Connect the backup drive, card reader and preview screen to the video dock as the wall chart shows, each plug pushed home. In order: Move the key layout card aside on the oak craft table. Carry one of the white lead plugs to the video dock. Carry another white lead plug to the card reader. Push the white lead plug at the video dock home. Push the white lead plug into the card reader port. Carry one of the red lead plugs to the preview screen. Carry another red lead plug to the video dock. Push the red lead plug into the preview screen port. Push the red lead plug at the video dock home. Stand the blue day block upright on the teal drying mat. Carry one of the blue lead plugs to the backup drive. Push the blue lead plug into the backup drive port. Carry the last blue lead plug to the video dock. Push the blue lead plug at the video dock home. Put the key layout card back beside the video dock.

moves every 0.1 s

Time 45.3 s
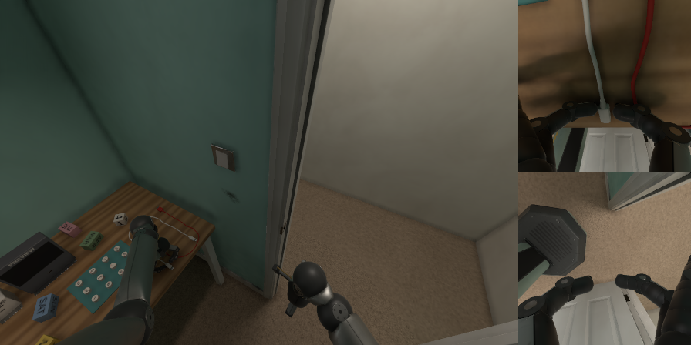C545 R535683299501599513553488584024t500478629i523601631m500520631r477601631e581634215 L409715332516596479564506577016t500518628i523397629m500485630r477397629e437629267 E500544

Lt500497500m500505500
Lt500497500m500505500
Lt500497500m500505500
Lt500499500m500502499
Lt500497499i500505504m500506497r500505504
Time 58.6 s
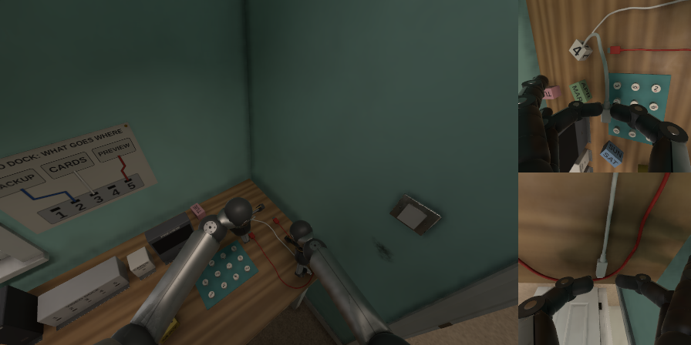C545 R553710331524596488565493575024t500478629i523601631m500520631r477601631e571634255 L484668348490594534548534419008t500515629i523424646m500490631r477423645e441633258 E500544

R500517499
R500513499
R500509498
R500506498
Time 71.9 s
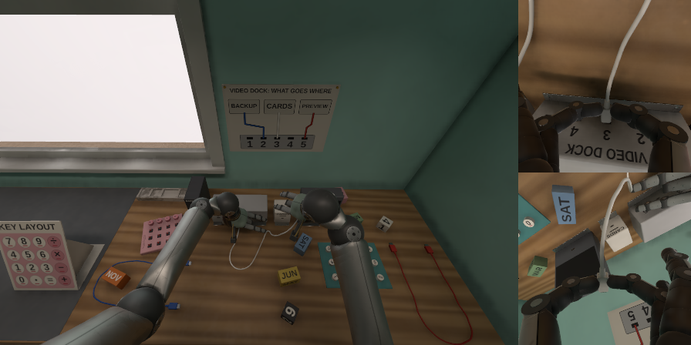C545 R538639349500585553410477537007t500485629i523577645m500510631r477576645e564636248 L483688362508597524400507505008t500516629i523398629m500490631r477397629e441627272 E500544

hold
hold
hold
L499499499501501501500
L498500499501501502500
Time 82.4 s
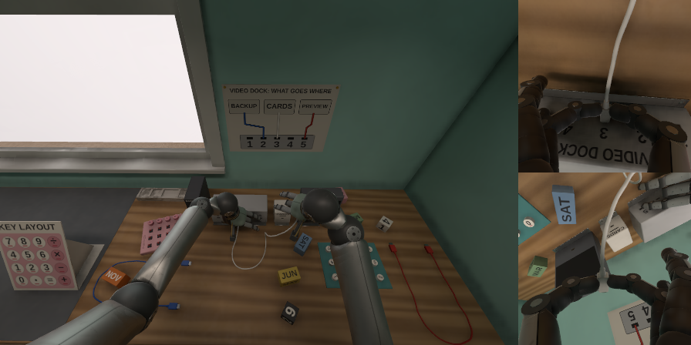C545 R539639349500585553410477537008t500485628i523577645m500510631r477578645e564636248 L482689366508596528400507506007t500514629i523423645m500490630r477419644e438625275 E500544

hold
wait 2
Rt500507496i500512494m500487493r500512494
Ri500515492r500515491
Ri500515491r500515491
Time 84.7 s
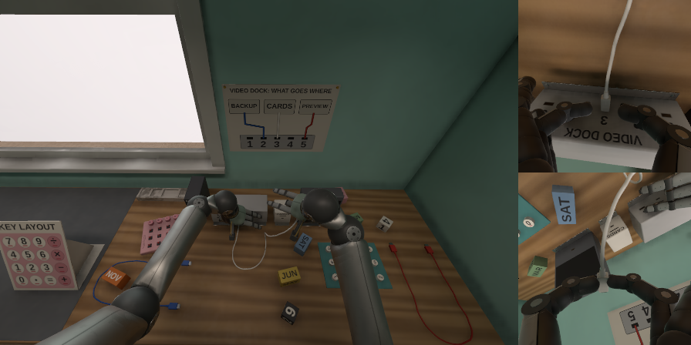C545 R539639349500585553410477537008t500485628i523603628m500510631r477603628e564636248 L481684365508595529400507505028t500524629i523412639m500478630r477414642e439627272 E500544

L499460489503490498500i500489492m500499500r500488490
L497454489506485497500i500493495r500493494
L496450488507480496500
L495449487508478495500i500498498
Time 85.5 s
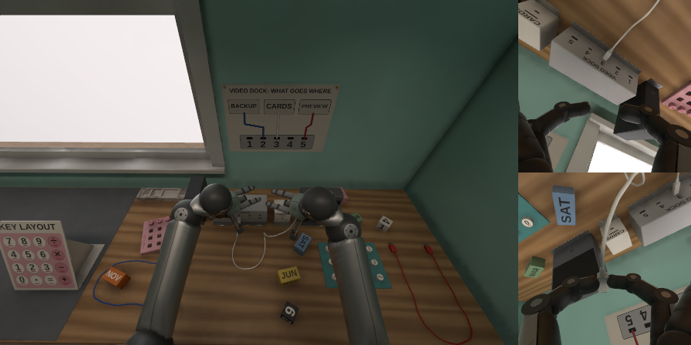C545 R537641350499586551408479533008t500485628i523603628m500510631r477603628e561636249 L476647354498586551416526452032t500526628i523398629m500476630r477397629e448634256 E500544

R486521510493486491500 L477502479504476490500
R485528511491483490500 L477507478503478489500
R485535511490482490500 L479508480502481490500
R487541508491483493500 L485505485502487493500
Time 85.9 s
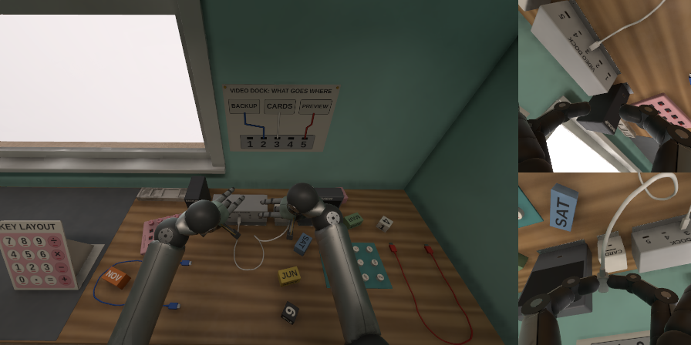C545 R532651354501591542401494515008t500485629i523603628m500510631r477603628e560634257 L468648347494584553438539432032t500526628i523398629m500476630r477397629e435636245 E500544

R491545505491486496500 L490503489501492496500
R494547501491490500500 L496501494500496498500
R496548499492493502500
R498545499493495503500
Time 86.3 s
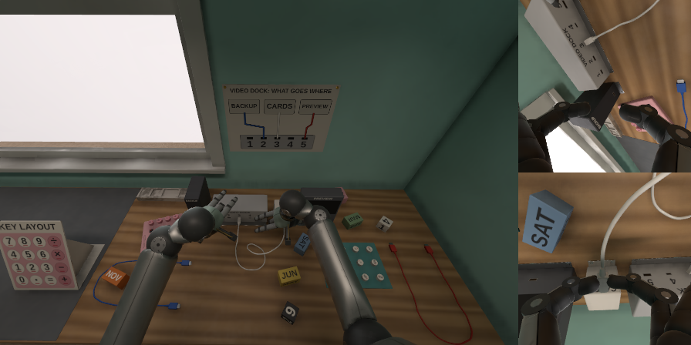C545 R527675356498596527400499495008t500485629i523603628m500510631r477603628e562633261 L464649343492584554448543426032t500526628i523398629m500476630r477397629e432636242 E500544

R499536499495497504500
R499527498496498503500
R499516498498498502500
R500506499
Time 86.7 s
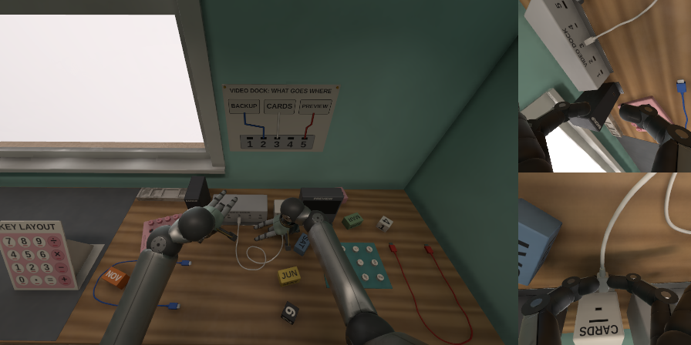C545 R527687356494598521400495492008t500485629i523603628m500510631r477603628e563632263 L464649343492584554448543426032t500526628i523398629m500476630r477397629e432636242 E500544

hold
R500499499500500500500
R500499499
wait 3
R501499499
hold
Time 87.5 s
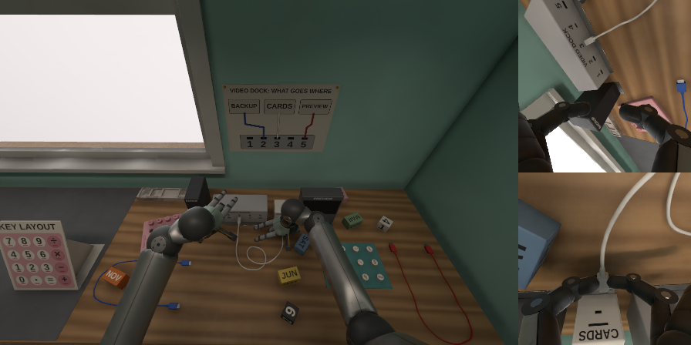C545 R527688356493598520401495491008t500485629i523603628m500510631r477603628e563632263 L464649343492584554448543426032t500526628i523398629m500476630r477397629e432636242 E500544

hold
hold
R501499502
R502498506
R504498511501501500500
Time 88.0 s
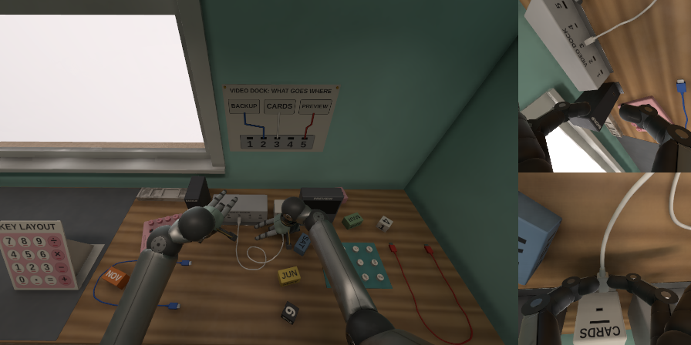C545 R527688358493598520401495491008t500485629i523603628m500510631r477603628e563631265 L464649343492584554448543426032t500526628i523398629m500476630r477397629e432636242 E500544

R504498514
R504497515501501500500
R503497512
R502498509
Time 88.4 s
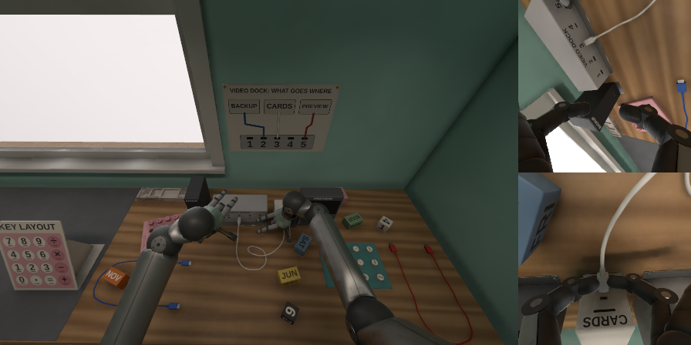C545 R529687364493597521400495492008t500485629i523603628m500510631r477603628e564629270 L464649343492584554448543426032t500526628i523398629m500476630r477397629e432636242 E500544

R501499504
hold
R500499500
hold
R500499499
hold
R500499500
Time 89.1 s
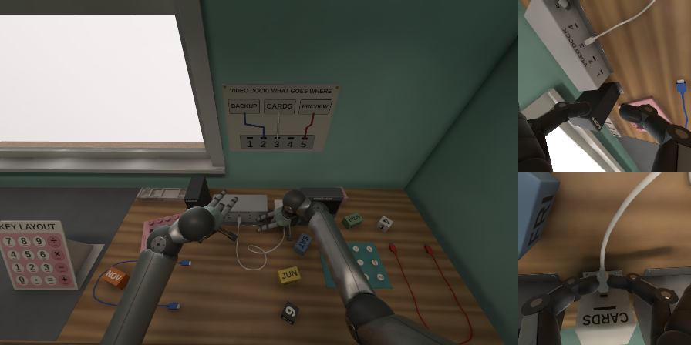C545 R529687365493597521400495492008t500485629i523603628m500510631r477603628e564628271 L464649343492584554448543426032t500526628i523398629m500476630r477397629e432636242 E500544

R500499502
R500499503
R500499503
R500498503
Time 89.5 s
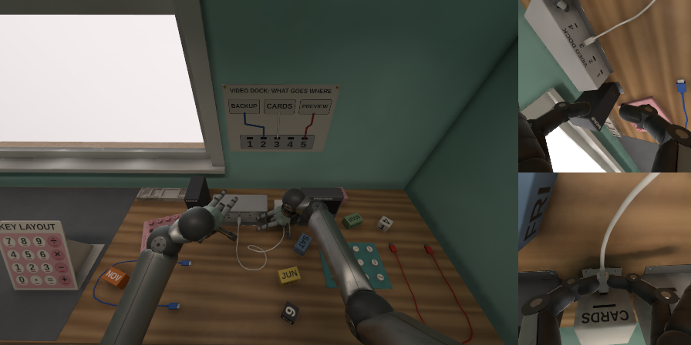C545 R529687366493597521400495492008t500485629i523603628m500510631r477603628e564628272 L464649343492584554448543426032t500526628i523398629m500476630r477397629e432636242 E500544

R500498502
R501499502
R501499502
hold
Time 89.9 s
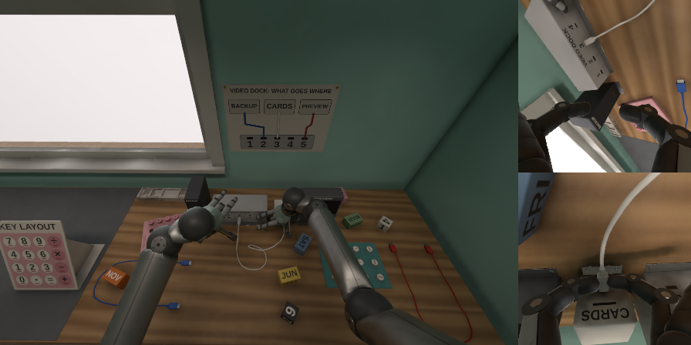C545 R529687368493597521400495492007t500485628i523603628m500510631r477603628e564627274 L464649343492584554448543426032t500526628i523398629m500476630r477397629e432636242 E500544

hold
hold
R500499501
R500499502
R499499503
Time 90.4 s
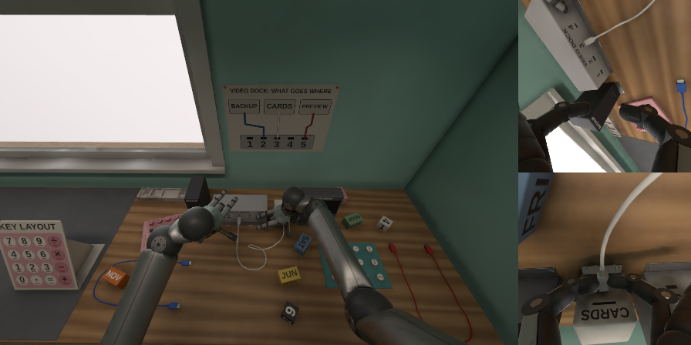C545 R529687368493597521400495492008t500485628i523603628m500510631r477603628e564627274 L464649343492584554448543426032t500526628i523398629m500476630r477397629e432636242 E500544

R499499504
R499499504
R499499504
R499499504
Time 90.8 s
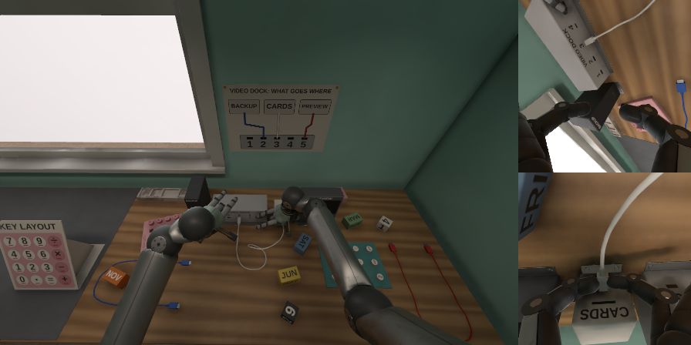C545 R528687369494597521400495492008t500485628i523603628m500510631r477603628e564627275 L464649343492584554448543426032t500526628i523398629m500476630r477397629e432636243 E500544

R500499504
R500499504
R500499505
hold
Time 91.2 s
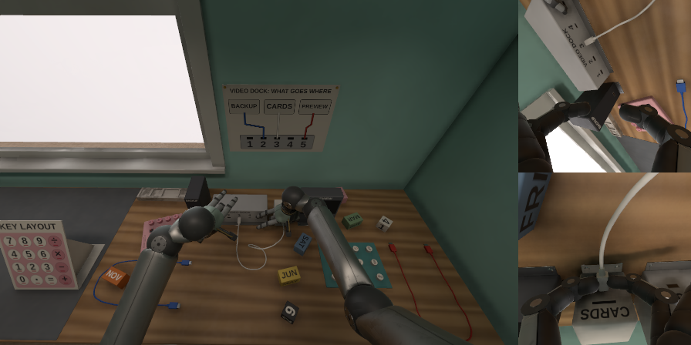C545 R529687369494597521400495492007t500485628i523603628m500510631r477603628e564626276 L464649343492584554448543426032t500526628i523398629m500476630r477397629e432636243 E500544

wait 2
R499499503t500504498m500493497
R500499501t500500501m500499500
R501499500500501500500t500499500m500501500
R501499500
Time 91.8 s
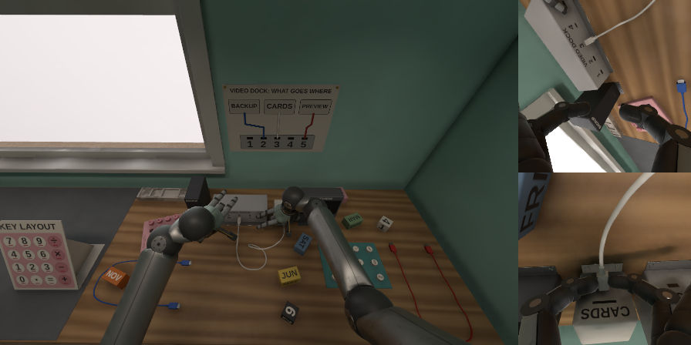C545 R529687369494597522400495493010t500484629i523603628m500511631r477603628e564627275 L464649343492584554448543426032t500526628i523398629m500476630r477397629e432636243 E500544

Rt500499499m500500499
R500499499501500500500t500499500m500501500
R500501499503499500500t500495500m500504500
R500503499505498500500t500495500
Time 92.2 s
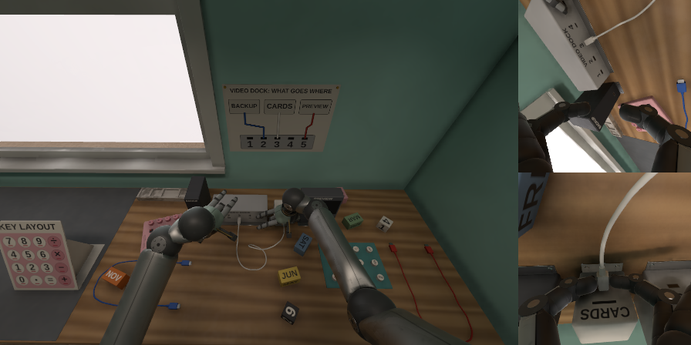C545 R529687369493597525400495491015t500481628i523603628m500514631r477604628e565627274 L464649343492584554448543426032t500526628i523398629m500476630r477397629e432636242 E500544

R499504498507498501500t500496500
R499503497507498501500t500499500m500503500
Rt500502500r500499501
R500500499i500500501
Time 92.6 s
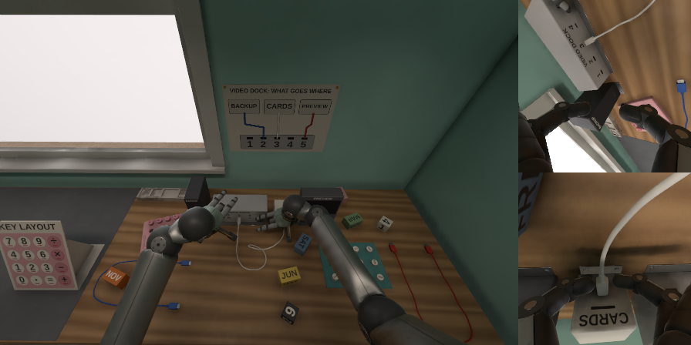C545 R528689368492595531401495489020t500480628i523603628m500517631r477603628e570629271 L464649343492584554448543426032t500526628i523398629m500476630r477397629e432636242 E500544

R500500500501500500500
hold
Rt500501501
hold
R501498498498499500500
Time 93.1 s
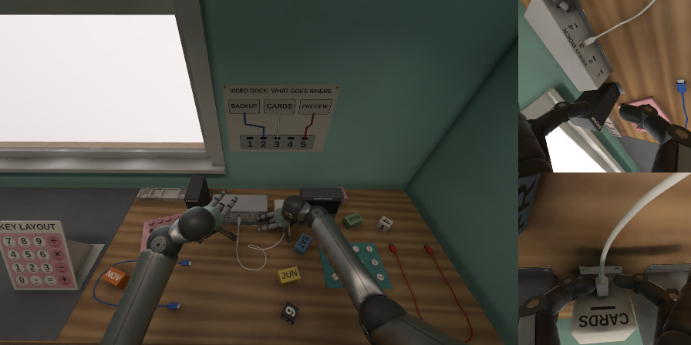C545 R528689368492594532401496489018t500481629i523603629m500517631r477603629e571629270 L464649343492584554448543426032t500526628i523398629m500476630r477397629e432636242 E500544

R501497497495497500500
R501497498494497500500
R500498498495497500500
R501499498497498500500
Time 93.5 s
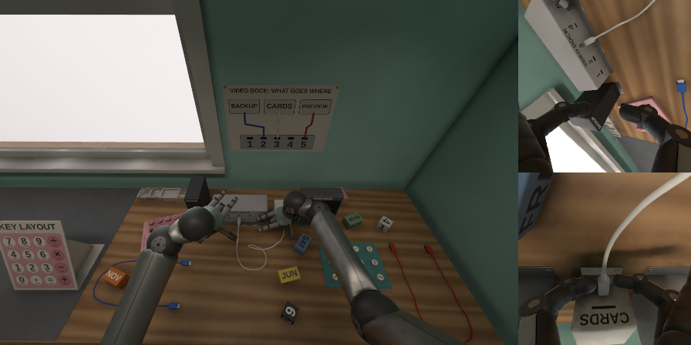C545 R529688368491597525401495485018t500481629i523603629m500517631r477603629e567628273 L464649343492584554448543426032t500526628i523398629m500476630r477397629e432636242 E500544

hold
hold
hold
R500499499t500503500m500496500
Rt500505500m500494500
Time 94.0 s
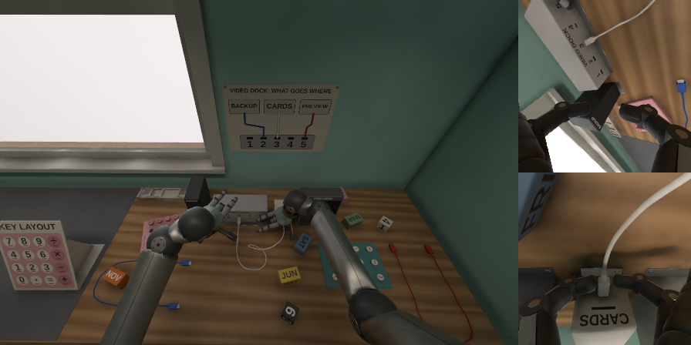C545 R529688367491597523401494484016t500482629i523603629m500516631r477603629e566627273 L464649343492584554448543426032t500526628i523398629m500476630r477397629e432636242 E500544

hold
Rt500504500m500494500
Rt500501498m500495497r500499501
Rt500507495i500496504m500486491r500497503
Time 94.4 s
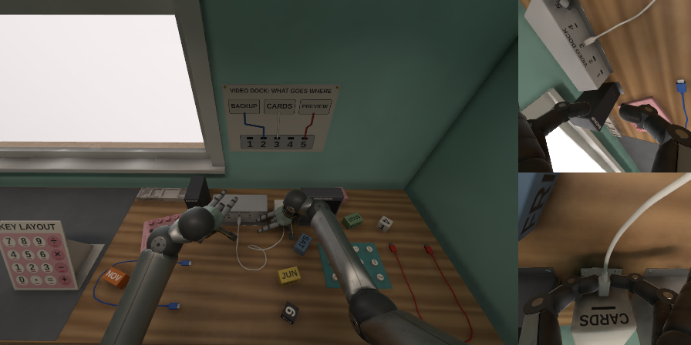C545 R529688367491597523401494484010t500485630i523603629m500512632r477603629e566627273 L464649343492584554448543426032t500526628i523398629m500476630r477397629e432636242 E500544

Rt500513491i500494505m500478484r500495504
Rt500515490i500494505m500477483r500494505
Rt500515490i500494505m500477484r500494505
Rt500515491i500494505r500494505
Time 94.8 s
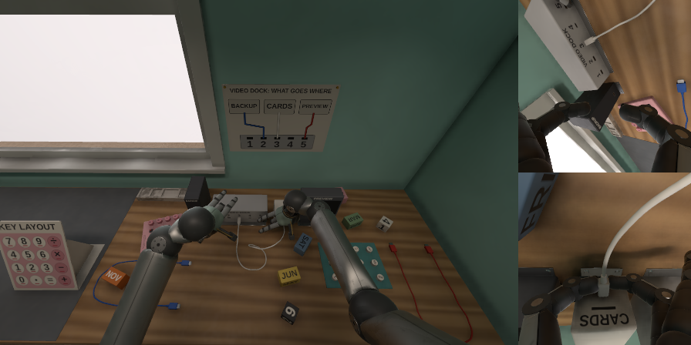C545 R529688367491597523401494484006t500486628i523596635m500510630r477596634e566627273 L464649343492584554448543426032t500526628i523398629m500476630r477397629e432636242 E500544

Ri500494505r500493505
Ri500494504r500493504
R500499499500501499500i500496503r500493504
R499499499501502499500i500497502r500493504
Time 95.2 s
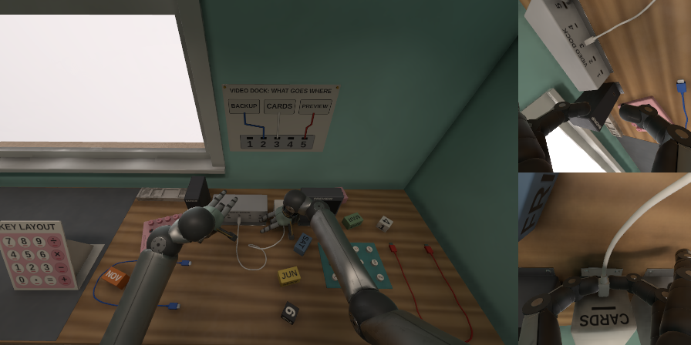C545 R529688367492597523401495485006t500486628i523590639m500510630r477588639e566627273 L464649343492584554448543426032t500526628i523398629m500476630r477397629e432636242 E500544

R499499499501503499500i500497502r500493504
R499499501501503500500i500499501r500493504
R498498502501502500500i500499501r500494503
R498498504r500495503
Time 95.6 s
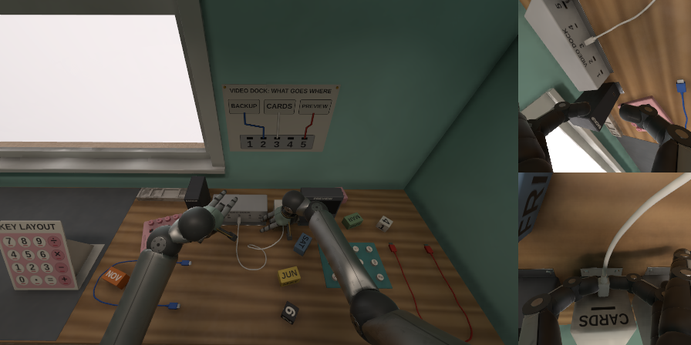C545 R528689368493597525401496489006t500486628i523588640m500510630r477581644e567627273 L464649343492584554448543426032t500526628i523398629m500476630r477397629e432636242 E500544

R498498505
R498497505
R498497506
R499498506
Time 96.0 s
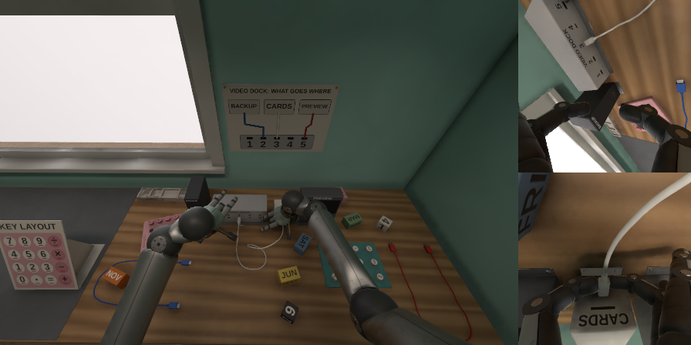C545 R528689369493597525401496489006t500486628i523588641m500510630r477579645e567627274 L464649343492584554448543426032t500526628i523398629m500476630r477397629e432636243 E500544

hold
R500497506
hold
R499497506
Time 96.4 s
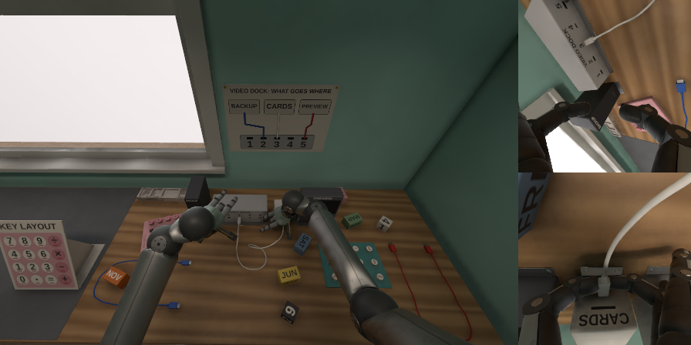C545 R528689369493597525401496488006t500486627i523588641m500510630r477579645e567627274 L464649344492584554448543426032t500526628i523398629m500476630r477397629e432636243 E500544

R498497508
R498497510
R498496510
R497496509
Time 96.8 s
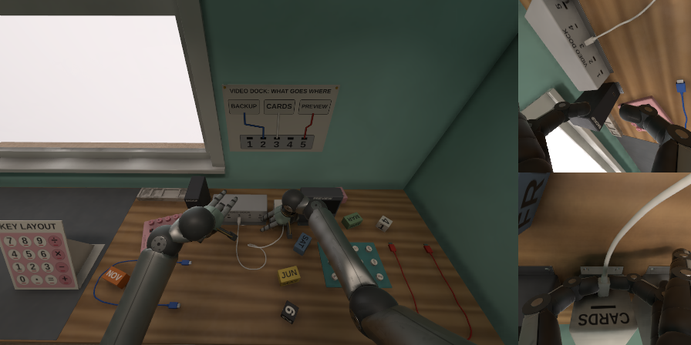C545 R528689370493597524401496487006t500486627i523588641m500510630r477580645e566627276 L464649344492584554448543426032t500526628i523398629m500476630r477397629e432636243 E500544

R497496507
R498496504
R499497501
R499498499
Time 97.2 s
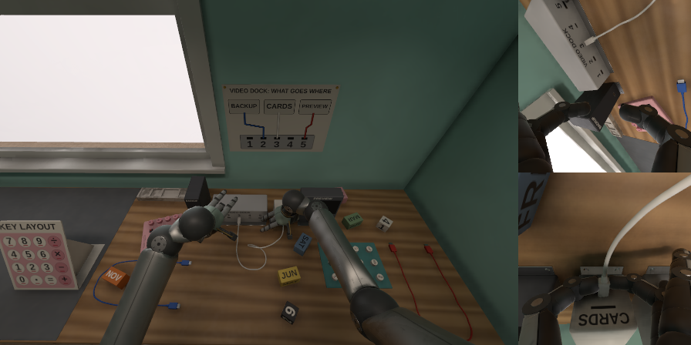C545 R528689369493597525401496487006t500486628i523588641m500510630r477580645e567627274 L464649343492584554448543426032t500526628i523398629m500476630r477397629e432636242 E500544

R499498498
R499498498
hold
hold
Rt500508496m500487493r500499500
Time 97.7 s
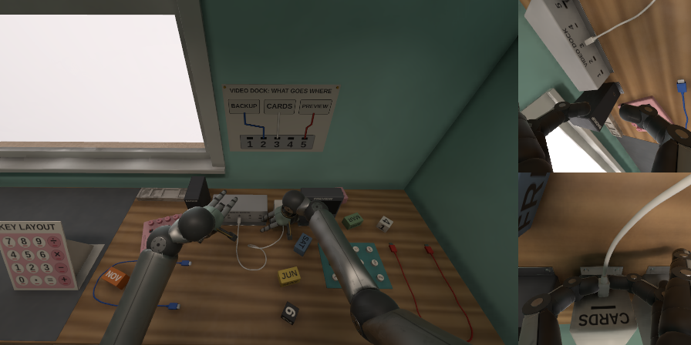C545 R529689368493597525401496488006t500486628i523588641m500510630r477579645e567627273 L464649343492584554448543426032t500526628i523398629m500476630r477397629e432636242 E500544

Rt500500499m500499500r500501500
R500499499t500499500m500499500r500501500
Rm500500499r500501500
Rt500500499m500500499r500500499
R501499500t500499499m500501499r500501499
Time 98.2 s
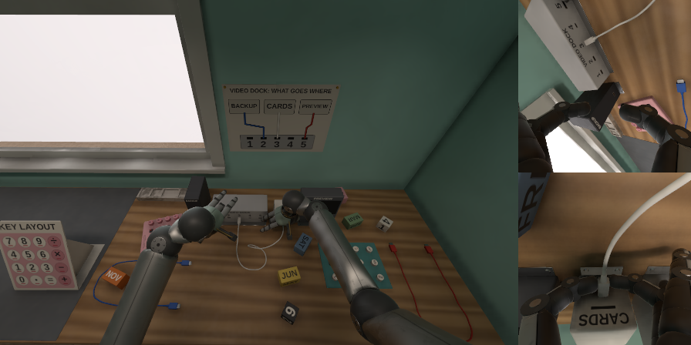C545 R529689368493597525401496488010t500484628i523588641m500512631r477579645e567627273 L464649343492584554448543426032t500526628i523398629m500476630r477397629e432636242 E500544

R501496499t500495500i500501499m500505499
R501491498t500491500i500507495m500510499r500506497
R500484495501500500500t500489502m500513500r500520487
R500478492t500493501i500509493m500509500r500521486
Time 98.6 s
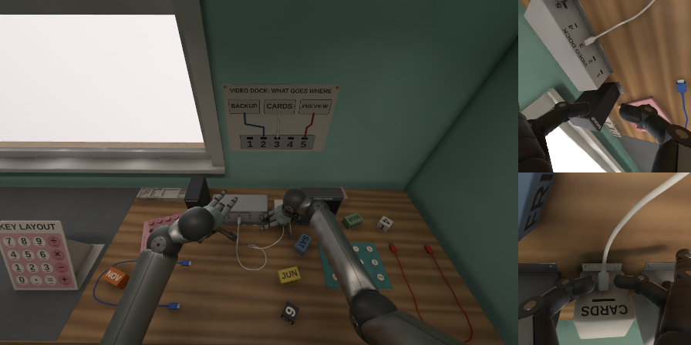C545 R529685367493596526401496488025t500477628i523592638m500520630r477586641e566628272 L464649343492584554448543426032t500526628i523398629m500476630r477397629e432636242 E500544

R502469489502500498500t500497501i500508494m500504501r500515489
R503462486503499495500i500508493r500507494
R507460483504498493500i500506495
R511462480505498492500r500502498
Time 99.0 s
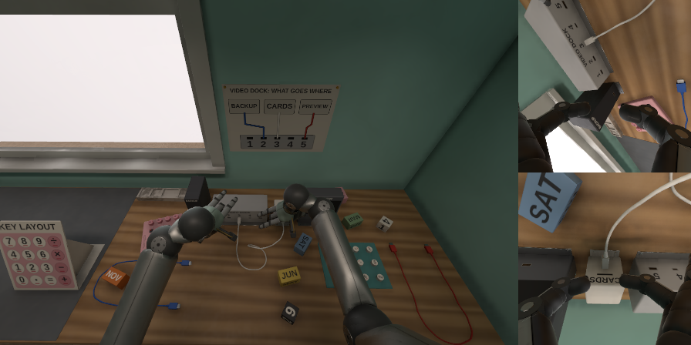C545 R531670362498595530401502487032t500474629i523600631m500524631r477601630e562631266 L464649343492584554448543426032t500526628i523398629m500476630r477397629e432636242 E500544

R518470477505496492500i500502498
R524481474503495492500
R527494474501494492500
R527503476499494493500
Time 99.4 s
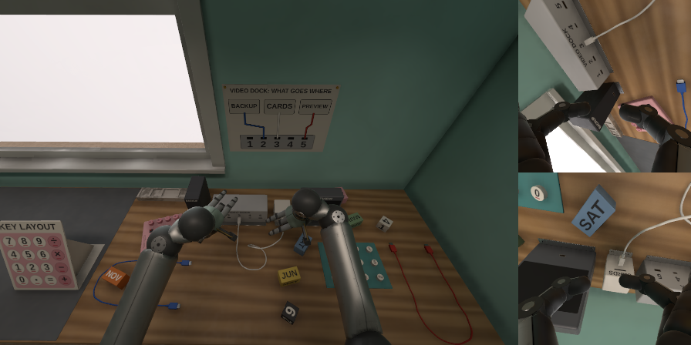C545 R540661352506593536403514480032t500474629i523602629m500524631r477602629e561634256 L464649343492584554448543426032t500526628i523398629m500476630r477397629e432636242 E500544

R522505481498496495500
R513504488498498498500
R506502493
R502500497499499499500
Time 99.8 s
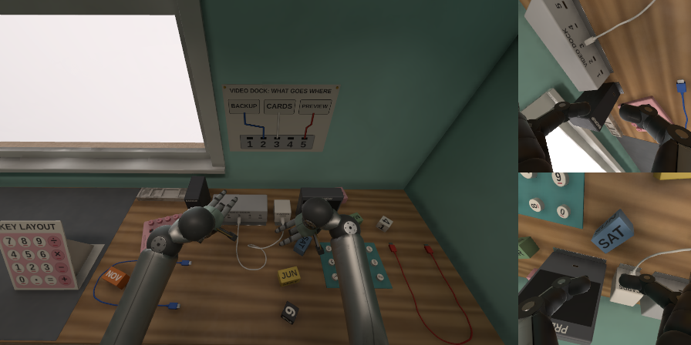C545 R547663346509594534405517476032t500474629i523602629m500524631r477602629e561636250 L464649343492584554448543426032t500526628i523398629m500476630r477397629e432636242 E500544

hold
R499499500500500500500
hold
R500499499 B501494495
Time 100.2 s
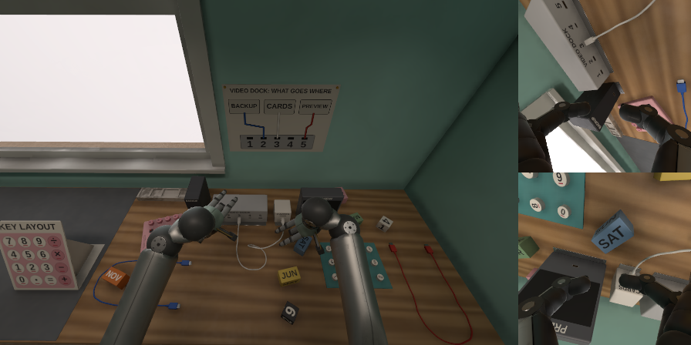C545 R547663346509594533405518475032t500474629i523602629m500524631r477602629e561636250 L464649343492584554448543426032t500526628i523398629m500476630r477397629e432636242 E500544

B502483486
B504471477
B505460468
B505450461
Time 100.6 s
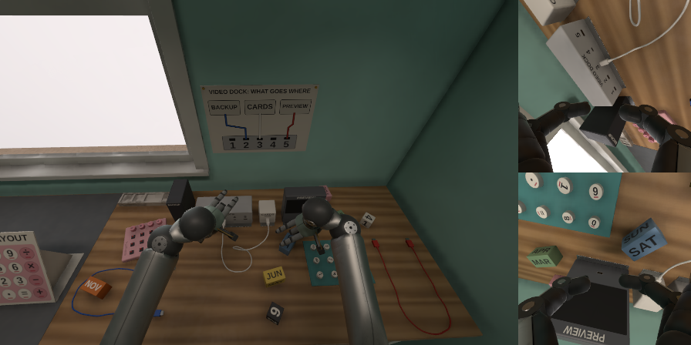C545 R548663347509594533405518475032t500474629i523602629m500524631r477602629e563636250 L465650343493584554448543426032t500526628i523398629m500476630r477397629e434636243 E500544

L502499499 B505443455
B506438450
B506437449
B506436448
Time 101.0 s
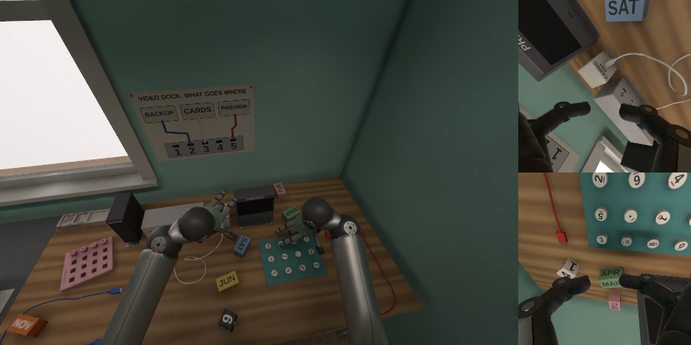C545 R547663346509594533405518475032t500474629i523602629m500524631r477602629e565636249 L464649343492584554448543426032t500526628i523398629m500476630r477397629e436636244 E500544

B506439450
B506444454
B505451460
B504462469
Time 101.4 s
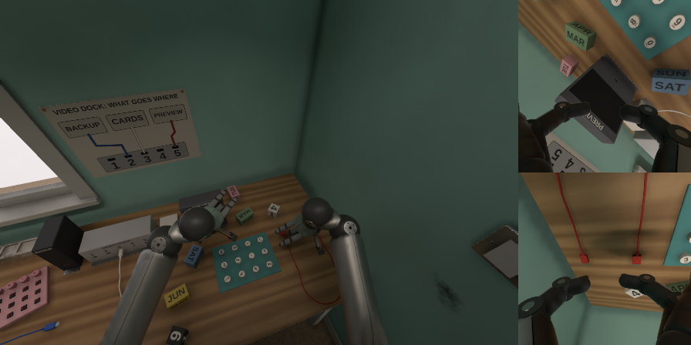C545 R546663346508594533405517475032t500474629i523602629m500524631r477602629e559636249 L463649343492584554448542426032t500526628i523398629m500476630r477397629e430636241 E500544

B503471476
B502483486
hold
hold
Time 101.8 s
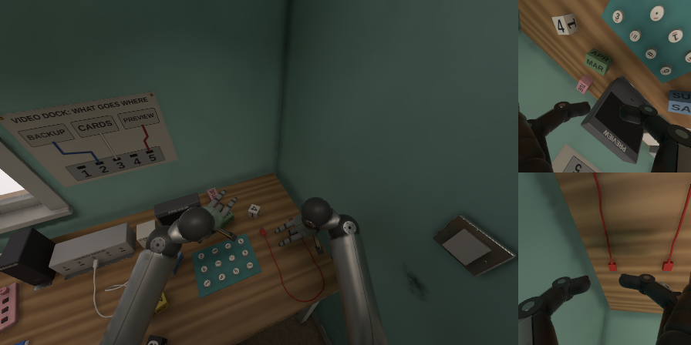C545 R546663346508594533405517475032t500474629i523602629m500524631r477602629e559636250 L463649343492584554448542426032t500526628i523398629m500476630r477397629e430636242 E500544

hold
hold
hold
hold
